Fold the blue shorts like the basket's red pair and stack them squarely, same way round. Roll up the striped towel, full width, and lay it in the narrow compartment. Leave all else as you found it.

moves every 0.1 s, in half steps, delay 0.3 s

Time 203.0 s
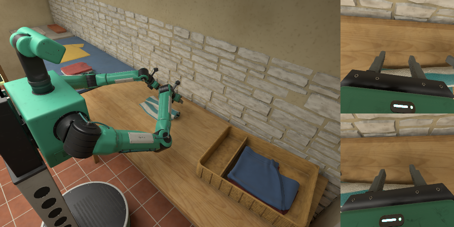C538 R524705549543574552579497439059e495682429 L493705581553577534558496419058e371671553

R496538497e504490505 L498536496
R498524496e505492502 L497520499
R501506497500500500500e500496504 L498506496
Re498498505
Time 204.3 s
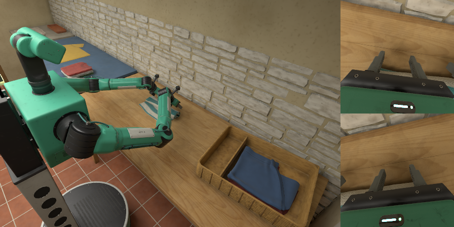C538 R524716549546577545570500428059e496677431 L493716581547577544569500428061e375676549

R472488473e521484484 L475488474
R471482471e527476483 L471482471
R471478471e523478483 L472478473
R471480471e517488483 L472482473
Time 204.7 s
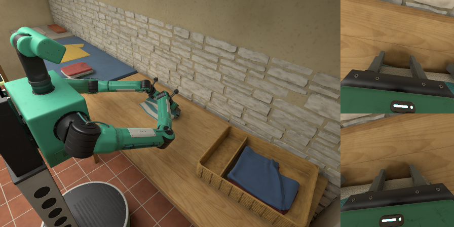C538 R522721547546577545570500428059e499676428 L491721579546577544569500428061e372679549

R471480471e510498484 L471480471500498500497
R470482470 L470482470500500500496
R470480470 L471480471
R471484471 L472484473500500500503
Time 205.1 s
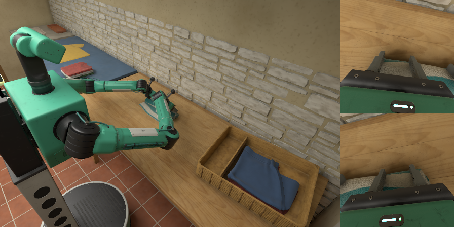C538 R516717541546576545570500428059e504672424 L485718574547576544569500428061e366679550

R469490471 L473490471
R470498468 L472498473
R467500467 L472500473
R468500469 L474498472
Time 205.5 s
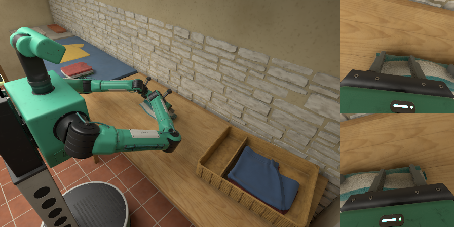C538 R509714535546576545570500428059e507672420 L479714568547576545569500428060e361680552

R468498469 L472498473
R474490472 L476492476
R481478482 L482480480
R488470488 L487468486
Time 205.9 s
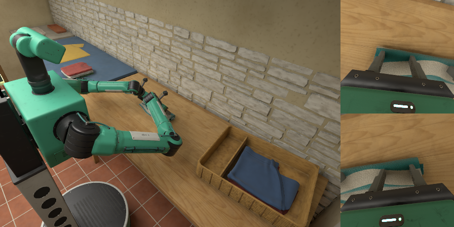C538 R503714529546577545570500428059e507674416 L474714562547576545569500428060e356681552

R490468489 L488464488
R493474490 L489472492
R496484495 L495484494
hold
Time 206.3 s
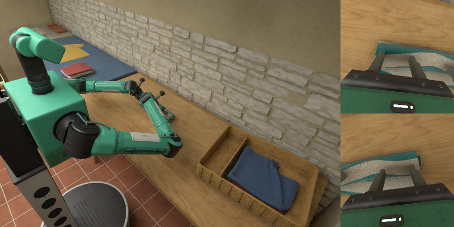C538 R499710525546577545570500428059e508674414 L470711559547576545569500428060e354681552

hold
hold
hold
hold
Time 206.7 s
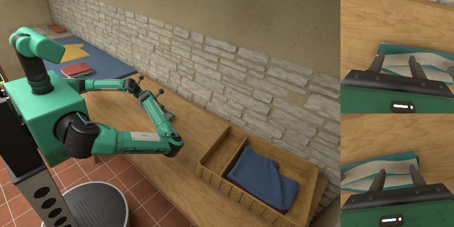C538 R498707524546577545570500428059e509673414 L469707558547576545569500428060e353680553

R501498497
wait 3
R527500525500500500513 L524498522500500500512
R555500552 L548500546e542484500
R571500566 L563502559
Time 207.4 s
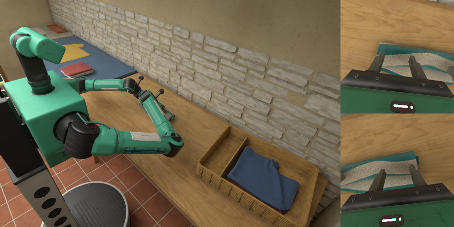C538 R498707524546577545570500428059e509673414 L469707558547576545569500428060e353680553

R564504563 L558504554
R551518549 L547518544
R535540532 L535538532
R516554515 L517552517
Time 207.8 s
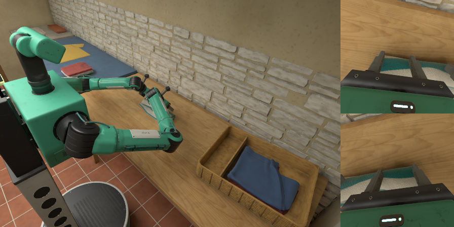C538 R509708534546577544569500428072e508671419 L479708567546577544569500428062e360677553

R500554500 L501552502
R489534490 L490536487
R481514482 L482514480
R475494474 L476494476
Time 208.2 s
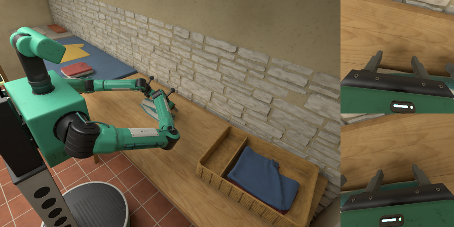C538 R516717540546577544569500428072e505672424 L485717573546577544569500428072e366678551

R470484468 L469486472
R469480466e512496483 L469480471
R467480467 L470478468
R467480467 L469478471
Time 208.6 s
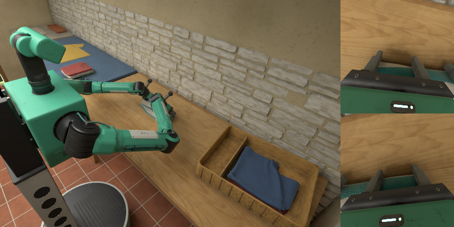C538 R512719537546577545570500428072e504675421 L481719569547576545569500428072e363681550

R465480468 L468480469
R467478467 L468480469
R467480467 L470482470
R464488466 L474486472
